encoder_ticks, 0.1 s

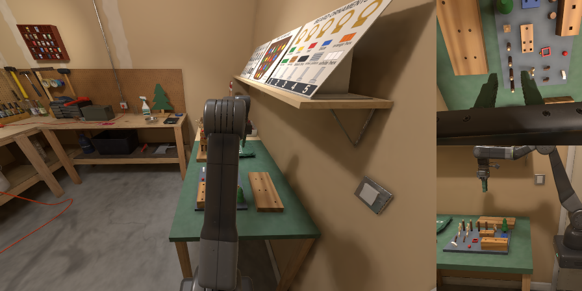R joints 7 37 51 0 92 -7, 630 -130 319, 0 0 -100, 0 100 0, 34. Torso joints 483. Base. Camera -77 -2 693, 88 -2 -47, -2 -100 0
2122,2466,2627,2050,3098,1973,34,483,0,0,2048

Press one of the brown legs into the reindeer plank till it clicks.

2123,2470,2655,2050,3065,1973,34,483,0,0,2048
